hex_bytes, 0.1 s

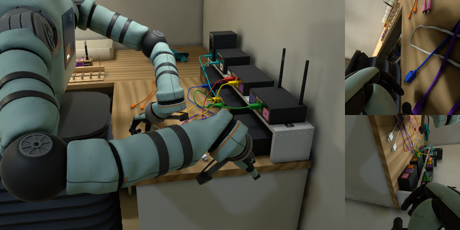R 171 411 579, 62 79 3, -4 0 100, 8, tips 14 25 91, 15 54 92, 5 37 63. L -119 496 870, -31 94 -13, 64 11 -76, 8, tips 14 -25 90, 15 -54 92, 5 -37 62. Base. Camera 531, -1 43 90, 100 2 0

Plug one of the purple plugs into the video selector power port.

800800800800800800E62800800800800800800800800800800800800800800800E76800800800800800800800800800800800800
